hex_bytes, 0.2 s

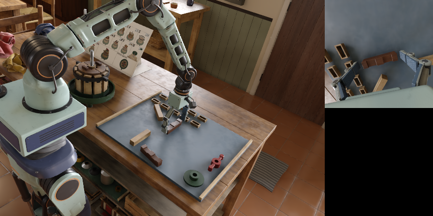R 174 798 1033, -1 100 -1, -63 -1 -77, 132. Base. Camera 830, 8 56 82, 99 -15 0

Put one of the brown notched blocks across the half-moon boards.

8038017FF7F67FC801551800800800
